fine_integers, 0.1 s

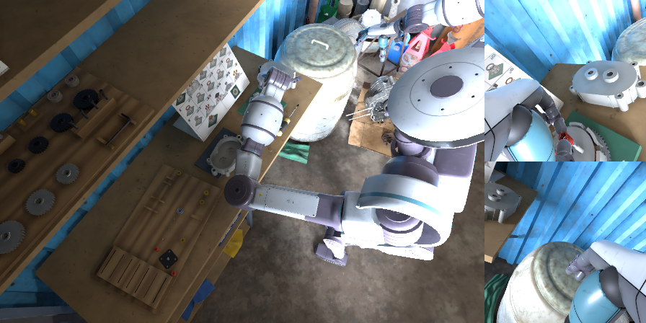R 299 -653 152, -1 0 -100, 94 -35 0, 119, tips 21 -14 152, 30 130 154, 6 130 155. L 655 -245 112, 1 0 -100, -76 65 -1, 1, tips 24 -42 133, 27 -73 135, 9 -55 79. Base. Camera 324 556 1185, 23 -37 -90, -89 -44 -5
29920,-65300,15171,25803,17914,-101,11900,2131,-1358,15191,2992,12958,15360,576,13026,15452,65511,-24495,11184,-13111,28447,-94,126,2442,-4211,13300,2718,-7263,13537,902,-5491,7887,0,0,0

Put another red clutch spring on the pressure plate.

29925,-65352,15137,25806,17916,-91,11900,2125,-1353,15192,2996,12954,15362,572,13023,15453,65443,-24628,10730,-13100,28451,-104,0,2519,-4689,13133,2786,-6800,13329,901,-5446,7941,9,7,-2
